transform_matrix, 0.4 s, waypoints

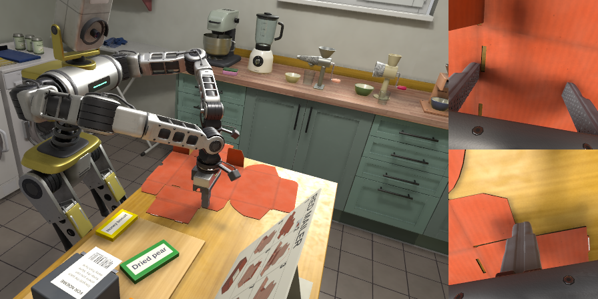R 550 -150 30, 0 1 -100, -2 -100 -1, 0. L 478 96 15, 0 0 -100, -3 -100 0, 100. Base. Camera 773 -940 648, -20 86 -47, 96 28 10
right matrix: 1.000 -0.025 0.004 0.550 -0.025 -1.000 0.006 -0.150 0.004 -0.006 -1.000 0.030; gripper: 0.000
left matrix: 1.000 -0.029 0.005 0.478 -0.029 -1.000 0.000 0.096 0.005 0.000 -1.000 0.015; gripper: 0.100
base: 0.000 0.000 0.000

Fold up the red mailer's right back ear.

right matrix: 1.000 -0.025 0.002 0.560 -0.025 -1.000 0.006 -0.159 0.002 -0.006 -1.000 0.016
left matrix: 1.000 -0.030 -0.002 0.480 -0.030 -1.000 -0.002 0.096 -0.002 0.002 -1.000 0.001
